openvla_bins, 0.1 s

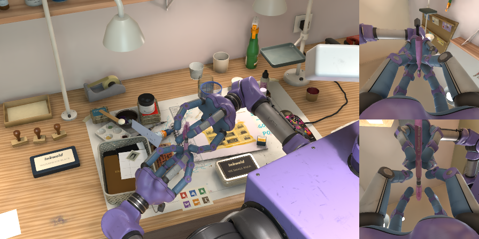R 19 47 1360, -71 49 -50, 44 -24 -87, 50, tips 0 -35 179, 35 0 179, 0 35 179, -35 0 179. L 11 98 1388, 65 -69 33, -34 14 93, 12, tips 0 19 177, 19 -1 178, 5 -12 175, -12 6 174. Camera 1946, -1 -76 -65

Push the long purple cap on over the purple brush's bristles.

129 128 129 124 126 130 65 128 128 128 128 128 128 128 128 128 128 128 128 128 128 128 128 128 128 0 128 128 128 128 128 128 128 128 128 128 128 128
